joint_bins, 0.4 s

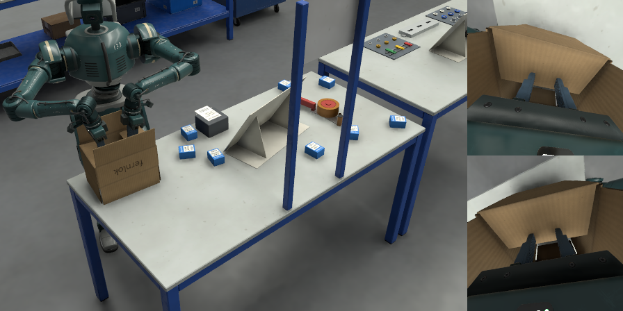R joints 81 37 -76 95 88 -92 -40, 483 -132 198, -1 13 -99, -99 -13 -1, 40. L joints 93 18 -93 90 94 -81 -10, 463 -2 198, 2 -13 -99, 99 13 0, 40. Torso joints 402. Base. Camera 2273 -378 1468, -73 33 -60, 42 91 -1

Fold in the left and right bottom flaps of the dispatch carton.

123 123 113 125 108 127 130 94 122 119 114 121 118 123 130 93 132 128 128 128
